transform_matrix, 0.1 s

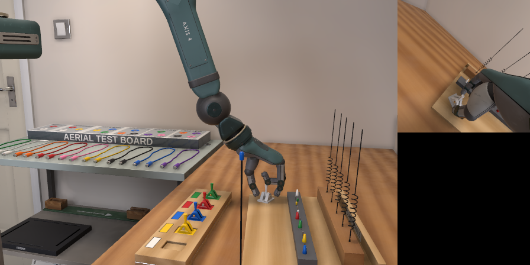R 332 -550 34, 11 0 -99, 29 -96 4, 18, tips 15 24 124, 16 70 126, 6 43 74. Base. Camera -522 -756 342, 90 40 -19, 40 -92 -1
matrix: 0.950 0.293 0.109 0.332 0.295 -0.955 -0.004 -0.550 0.103 0.036 -0.994 0.034; gripper: 0.018; thumb: 0.015 0.024 0.124; index: 0.016 0.070 0.126; middle: 0.006 0.043 0.074
base: 0.000 0.000 0.000

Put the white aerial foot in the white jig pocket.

matrix: 0.873 0.486 -0.027 0.334 0.484 -0.873 -0.060 -0.550 -0.053 0.039 -0.998 0.034; index: 0.015 0.070 0.126; middle: 0.006 0.043 0.073
